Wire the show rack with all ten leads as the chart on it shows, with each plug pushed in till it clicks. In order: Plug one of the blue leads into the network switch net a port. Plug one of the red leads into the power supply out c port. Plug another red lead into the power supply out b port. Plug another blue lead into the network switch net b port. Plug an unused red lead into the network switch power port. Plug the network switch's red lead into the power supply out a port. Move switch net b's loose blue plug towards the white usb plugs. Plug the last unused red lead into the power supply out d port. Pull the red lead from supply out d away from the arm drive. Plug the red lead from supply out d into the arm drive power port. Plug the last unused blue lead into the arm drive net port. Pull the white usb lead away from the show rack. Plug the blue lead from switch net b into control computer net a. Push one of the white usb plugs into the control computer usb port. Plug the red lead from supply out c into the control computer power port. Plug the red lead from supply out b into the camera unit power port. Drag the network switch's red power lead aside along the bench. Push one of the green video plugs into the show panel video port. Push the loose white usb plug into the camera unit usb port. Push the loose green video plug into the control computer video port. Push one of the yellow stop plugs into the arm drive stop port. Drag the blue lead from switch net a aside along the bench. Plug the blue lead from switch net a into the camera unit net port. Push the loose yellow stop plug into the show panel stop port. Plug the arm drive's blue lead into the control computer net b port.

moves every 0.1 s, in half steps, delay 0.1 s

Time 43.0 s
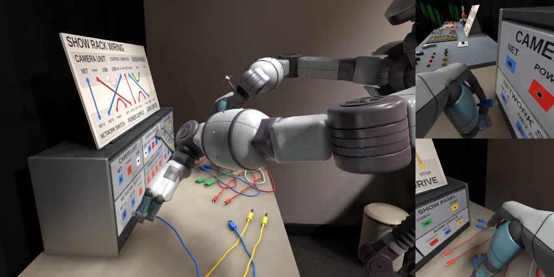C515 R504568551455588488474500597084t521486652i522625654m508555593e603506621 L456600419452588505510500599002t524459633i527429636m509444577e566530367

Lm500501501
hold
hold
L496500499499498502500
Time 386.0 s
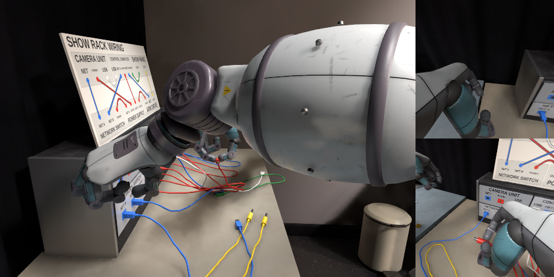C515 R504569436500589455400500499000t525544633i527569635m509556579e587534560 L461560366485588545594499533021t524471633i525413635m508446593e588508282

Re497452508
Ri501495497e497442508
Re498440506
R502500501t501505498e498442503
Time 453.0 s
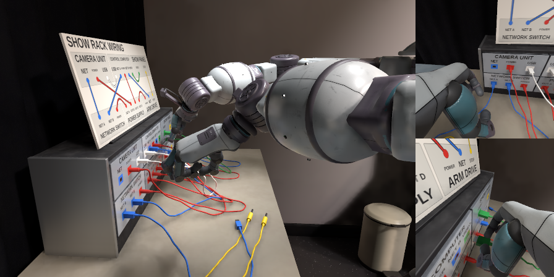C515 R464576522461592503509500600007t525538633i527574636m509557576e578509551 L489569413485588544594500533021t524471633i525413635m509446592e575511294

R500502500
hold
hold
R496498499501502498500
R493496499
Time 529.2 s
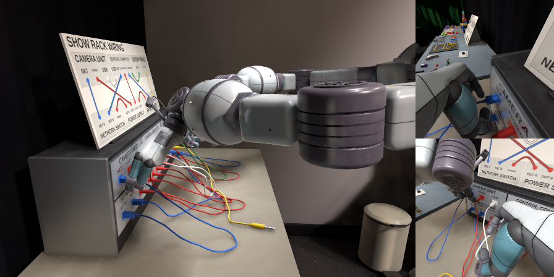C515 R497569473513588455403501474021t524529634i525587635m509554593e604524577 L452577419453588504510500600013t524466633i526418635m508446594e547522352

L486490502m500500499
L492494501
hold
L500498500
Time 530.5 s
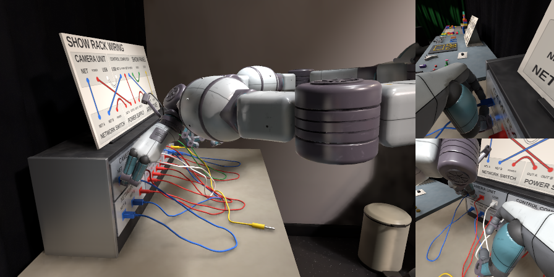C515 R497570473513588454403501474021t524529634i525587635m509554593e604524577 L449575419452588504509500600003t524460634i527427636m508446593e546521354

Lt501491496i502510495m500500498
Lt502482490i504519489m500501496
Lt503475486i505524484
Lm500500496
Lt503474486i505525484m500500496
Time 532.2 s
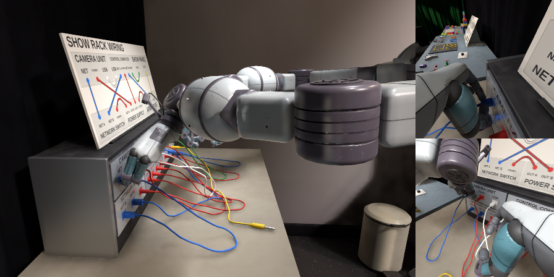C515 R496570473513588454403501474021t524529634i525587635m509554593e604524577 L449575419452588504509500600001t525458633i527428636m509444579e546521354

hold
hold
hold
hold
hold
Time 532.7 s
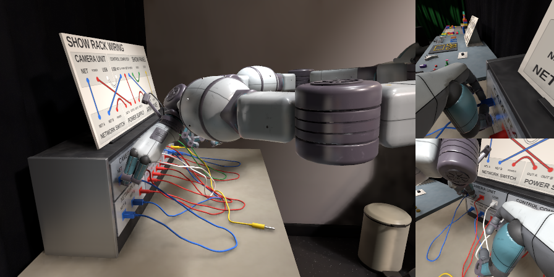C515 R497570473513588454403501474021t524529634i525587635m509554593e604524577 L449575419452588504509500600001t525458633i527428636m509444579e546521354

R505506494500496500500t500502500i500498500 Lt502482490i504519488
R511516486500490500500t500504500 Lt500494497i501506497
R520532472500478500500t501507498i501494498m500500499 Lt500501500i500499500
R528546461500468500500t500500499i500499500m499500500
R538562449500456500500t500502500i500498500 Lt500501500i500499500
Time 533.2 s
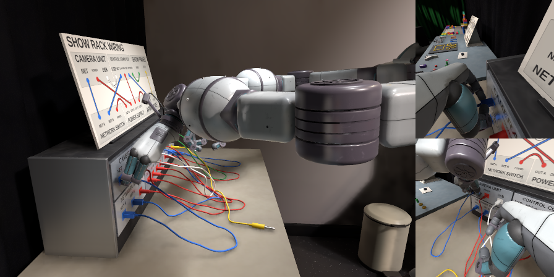C515 R500574469518588456407501463015t525534633i526583634m509554592e602528574 L449575419452588504509500600003t525459634i527427636m509444579e546521354

R546572439500448500500t500505498i501493498m500500499
R548578433500446500500t500499501i500499501m500500501e462548457 L501500498t500502500i500498500
R548578433500446500500t500499500i500500501e459546452 L504498498t500506499i499493499m500501503
R548576433500446500500e457550445 L512494497t500508500i499492499m500501507
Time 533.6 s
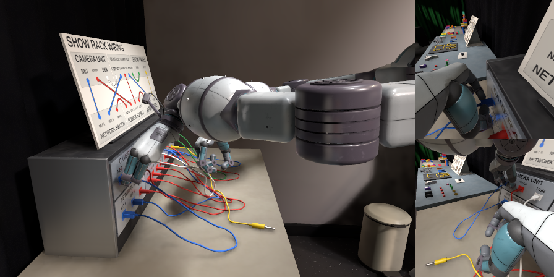C515 R509588458531588465424500435010t525536632i526579634m508554592e597536568 L449575419452588504509500600005t525460634i527426636m509444579e546521354

R545572436500448500500e458550441 L522490497500502500500t500501500i500499499m500500507
R539560444500454500500t500501501e462540445 L541480494500514500500t500501500i500499500m499500508
R533548455500464500500 L557476492500528500500t500503500i500497500m499500507
R524532470500476500500 L568476485500546497500t500508501i499492500m500501506
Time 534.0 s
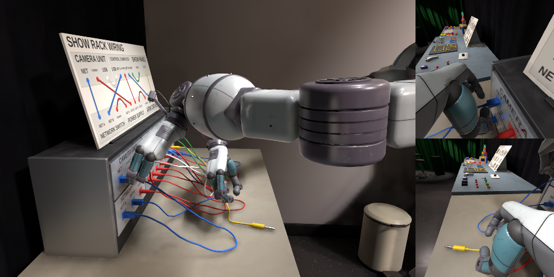C515 R519603445542588478454500411014t524534633i526582635m508554593e588546557 L454572419452587506513501599011t525464633i526421635m509445586e547520349

R515520481500488500500 L575480483500564497500t500506500e544480367
L579488481501572498500i499496500m500500502e557480357
R501502498 L581494482501574498500e567488361
R500500500501500498500 L578500482500574497500e571496375
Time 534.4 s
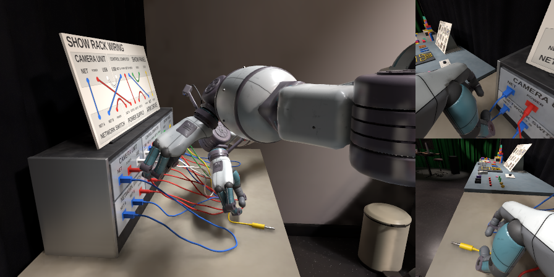C515 R523608441544588483465499406013t524534634i526582635m508554593e586550552 L470568416459588524553501585021t525471633i525413635m509446592e556517323

L572504483500572497500e574500388
R499500502 L561506484502562497500e569498404
L548508487502548497500
L536506493501534498500
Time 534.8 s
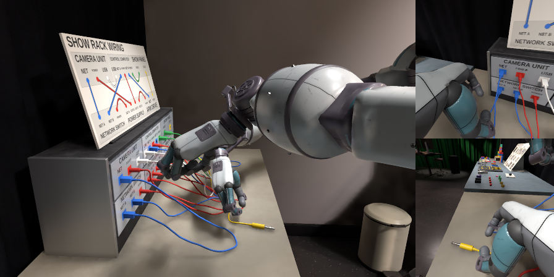C515 R523608441544588484465500406013t524534634i526582635m508554593e585550552 L486568413476589540587501549022t525471633i525413635m508446593e570515300

L522502497503522500500
L511504499
hold
hold
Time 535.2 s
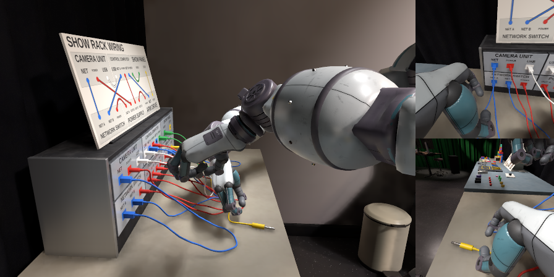C515 R523608441544588484465500406013t524534634i526582635m508554593e585550552 L492569412484588544594500534022t525471633i525413635m508446593e576516293

hold
hold
hold
R502500501
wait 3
R507504498
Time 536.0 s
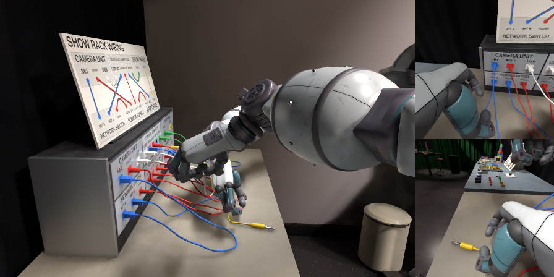C515 R523608441544588484465500406013t524534634i526582635m508554593e585550552 L492569412484588544594500534022t525471633i525413635m508446593e576516293

R516510492500500503500
R530518488501498506500
R540526485502498507500
R540536485502498504500e512508507
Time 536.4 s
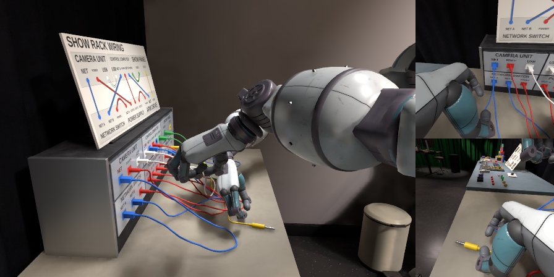C515 R529612439542590485466500406013t524534634i526582635m508554593e588552554 L492569412484588544594500534022t525471633i525413635m508446593e576516293

R530540488e510510503
R516536492
R507532498
R500520500
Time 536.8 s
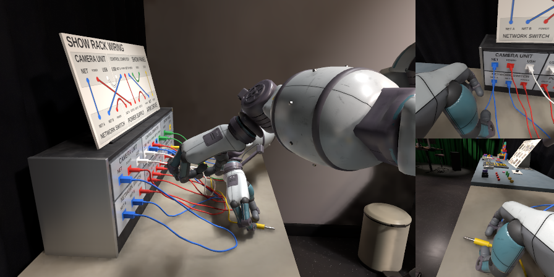C515 R533619437541590485466500406013t524534634i526582635m508554593e589553554 L492570412484588544594500534022t525471633i525413635m508446593e576516293

R500512500
hold
Rt499499500
Rt499500500i500498500
Rt499504500i500495500
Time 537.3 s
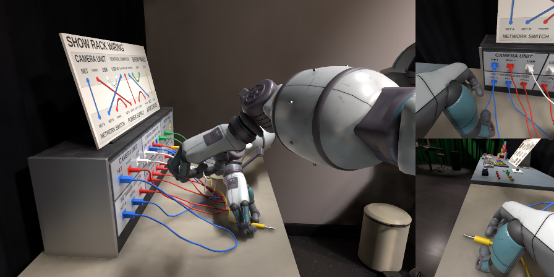C515 R533621437541590486466500406013t525535633i526581635m508554593e589555554 L492569412484588544594500534022t525471633i525413635m508446593e576516293

hold
Ri501495500
Ri501495500
Rt499502501i501495500
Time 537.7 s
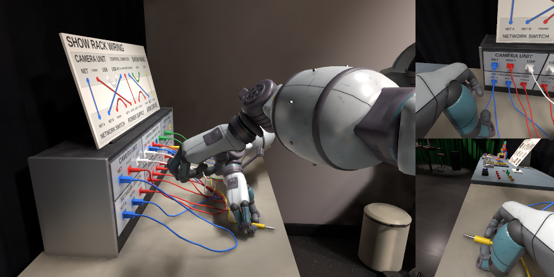C515 R533621438541590486466500406006t525538633i527575635m508554593e589555554 L492569412484588544594500534022t525471633i525413635m508446593e576516293

Ri500495500
Rt499503501i500495500
Rt499504500i500495500
Rt499501500i500499500
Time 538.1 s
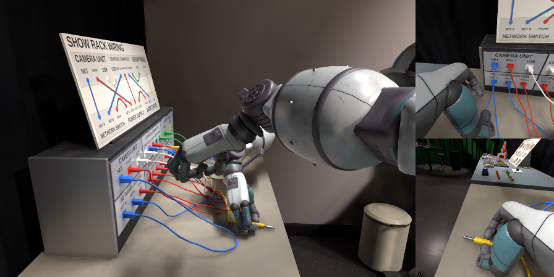C515 R533621438541590486466500406002t525540633i527571636m508554593e589555554 L492569412484588544594500534022t525471633i525413635m508446593e576516293

Rt500508496i502492495m500500498
Rt501518491i504483489m500499496
Rt502525486i505477483
Rt502524487i505478485m500500496
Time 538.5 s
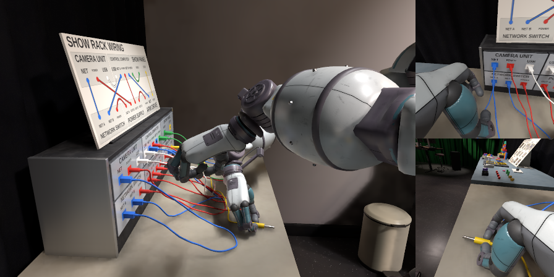C515 R533621438541590485466500406000t525541632i528568634m508554591e589555554 L492569412484588544594500534022t525471633i525413635m508446593e576516293

Rt502526487i505477485m500500496
Rm500500496
Rm500500496
Rt503525486m500500496
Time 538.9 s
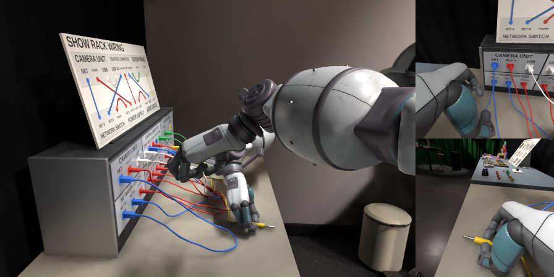C515 R533621438541590485466500406000t525542633i527568635m508554586e589555554 L492569412484588544594500534022t525471633i525413635m508446593e576516293

R500500500
R500494500m500500496
R501480498500504500500
R500462503500508500500t502522488i504479486m500501497
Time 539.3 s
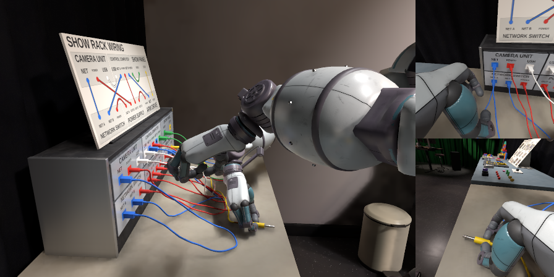C515 R533620437541590485466500406000t525543633i527569635m508554581e589555554 L492570412484588544594500534022t525471633i525413635m508446593e576516293

R496430518500524500500t502518490i504482489m501501497e519458541
R491408537500540500500t501514493i503486492m501501497e537440565
R486402566499554502500t501512494i502487493m500501498e559434583
R480414589497562500500t502515492i503485491m500502499e577438587
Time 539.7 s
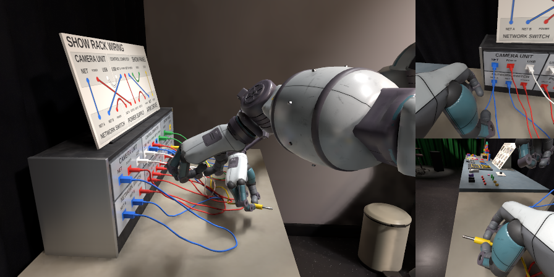C515 R531602445535590475441500419000t525542633i527568635m509555577e597543567 L492570412484588545594500534022t525471633i525413635m508446593e576516293

R476424604497566500500t503518490i504483489m500501501e588442582
R473434608498566499500t503521489i504481488e587446571
R471442610498564499500t503523487i504479486e586450563
R471444610498564499500t503525485i505477484
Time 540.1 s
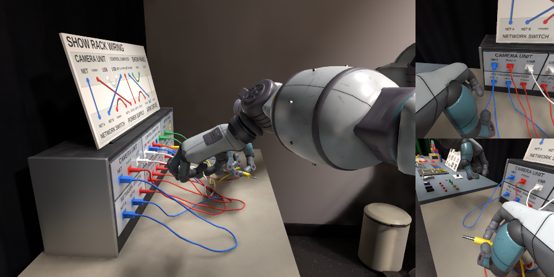C515 R525588464521590462413500451000t525542633i527568635m509556578e611533580 L492569413484588545594500534022t525471633i525413635m508446593e576516293

R472448613498566499500
R470456614500566500500
R468462618500566500500
R468466618500566500500e548480520
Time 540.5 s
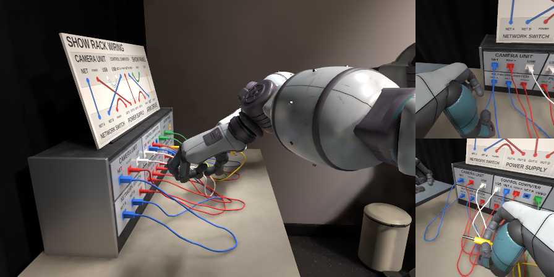C515 R518577489501590456400500498000t525543633i528569635m509556578e628526590 L492569412484588545594500534022t525471633i525413635m508446593e576516293

R466468616501566498500e536480516
R465470615501566498500e525488510
R465472615503566500500e512492504
R465478618503566500500e502494501
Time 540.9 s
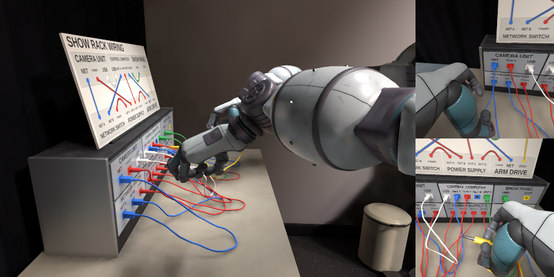C515 R510570514480589460411500546000t525543633i528569635m509556578e637523593 L492569412484588545594500534022t525471633i525413635m508446593e576516293

R464486619501568498500e491500498
R462490618501568498500e478500493
R461498617502568497500e467504490
R459506616502568497500e454506484
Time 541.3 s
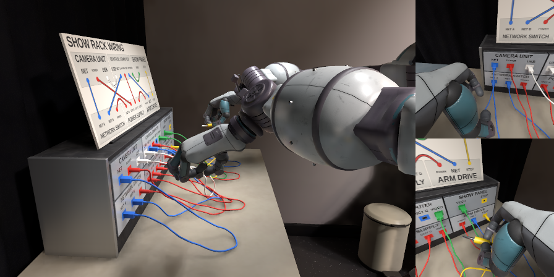C515 R502566544462589476449501586000t525543633i528569635m509556578e635522593 L492569412484588544594500534022t525471633i525413635m508446593e576516293

R449516610501568498500e437510476
R438522601502566497500e422516466
R428528575502558497500e408518455
R424536544504546498500e401520447
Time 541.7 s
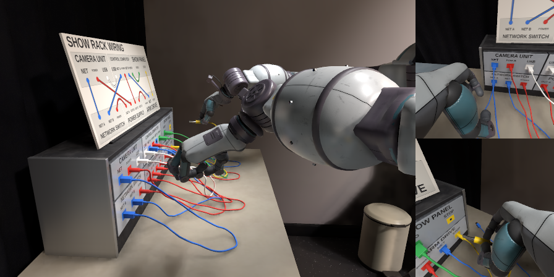C515 R491569565456589493489502599000t525543633i528569635m509556578e625524589 L492569412484588544594500534022t525471633i525413635m508446593e576516293

R434536519504530498500e416518451
R449526506503518500500
R467516500
R481512498501504498500
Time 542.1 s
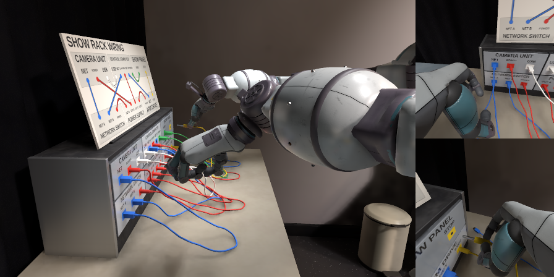C515 R478576570456590503509501600000t525543633i528569635m509556578e607528578 L492570412484588544594500534022t525471633i525413635m508446593e576516293

R490508500t504524486i505478485
R493504499t503520489i504481488m500500499
R496504499t502516491i503485491m500501497
Rt502512494i502488494m500501498
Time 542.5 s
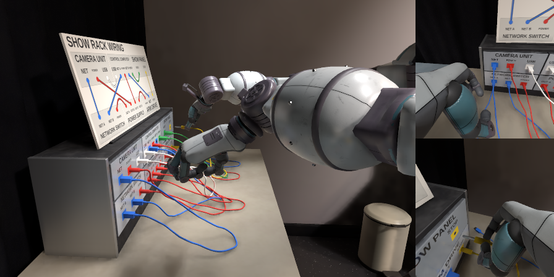C515 R476577570456590504509500600000t525543633i527569635m509556577e606528577 L492570412484588544594500534022t525471633i525413635m508446593e576516293

Rt502511494i502489494
Rm500499502
hold
R497500500501500498500
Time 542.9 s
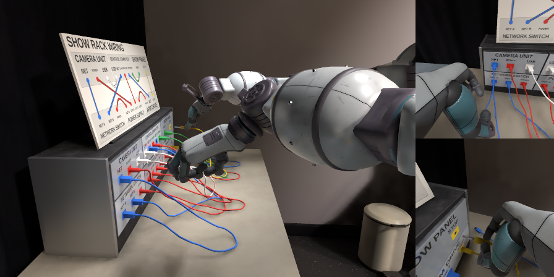C515 R476577570456590504509500600000t525542633i527568635m509556577e605528577 L492569412484588544594500534022t525471633i525413635m508446593e576516293

R492498501501500496500
R488496503501500493500
R489496504500500490500
R489496504499500492500
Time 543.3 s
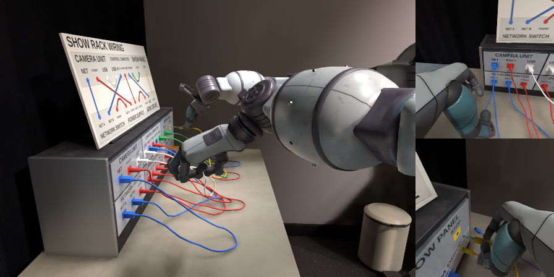C515 R475576571460591504509499600000t525542633i527568635m509556578e603528576 L492569412484588544594500534022t525471633i525413635m508446593e576516293

R488496503499500494500
R490498503501500496500
R492498501
R492500501
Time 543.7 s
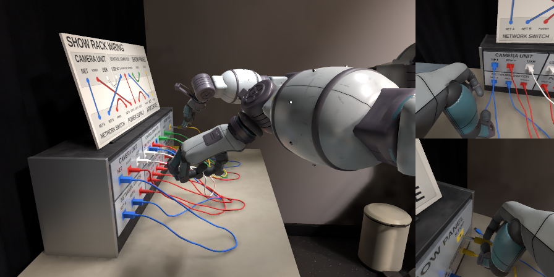C515 R472576571464593504509499600000t525542633i527568635m509556578e599527573 L492569412484588544594500534022t525471633i525413635m508446593e576516293

R492500501
R494500501
R496500499502502501500
R496500499502504501500
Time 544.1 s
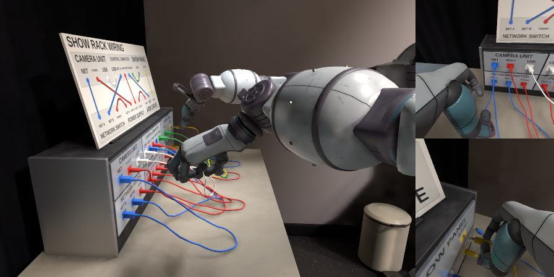C515 R471576571464593504509499600000t525542633i527568635m509556578e598527572 L492569412484588544594500534022t525471633i525413635m508446593e576516293

R495500496500506500500
R494500495500508500500
R491500495500508500500
R491500498e486494489
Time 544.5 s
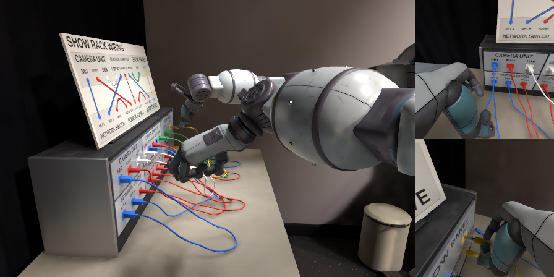C515 R470576571464593506514499599000t525542633i527568635m509556578e596527570 L492569412484588544594500534022t525471633i525413635m508446593e576516293

R490500500500502500500e489492491
R489500501
R489502501t503515493i503487493m500500501
R484500500t503517491i503485491
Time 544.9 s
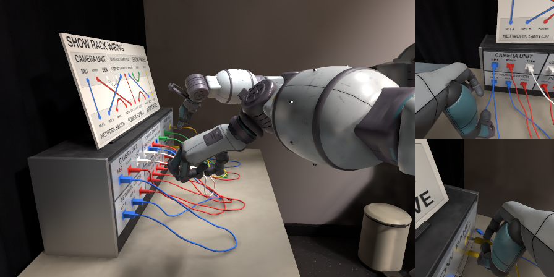C515 R468576571464593507516499599000t525542633i527568635m509556578e594527568 L493569412484588544594500534022t525471633i525413635m508446593e576516293

R484502500t503520490i503482489
R486500499t503522488i501479486
R484500500t505524486i503477484
R483500502t507525485i505477484
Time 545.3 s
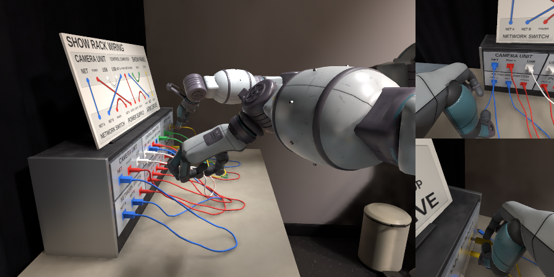C515 R466576571464593507516499599000t523543632i527569635m509556579e592527566 L493569412484588544594500534022t525471633i525413635m508446593e576516293

R482502501
R479502501t505525486i505476483
R479502501
R482502501
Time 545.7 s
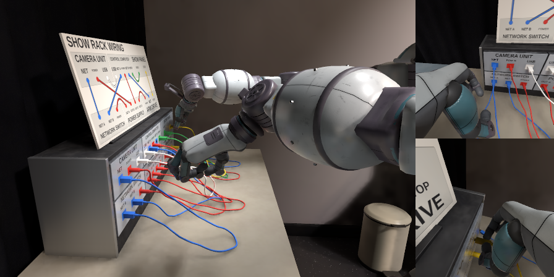C515 R464576571464593507516499599000t523543633i527569635m509556579e591527565 L493569412484588544594500534022t525471633i525413635m508446593e576516293

R483500502
R480500502
hold
hold
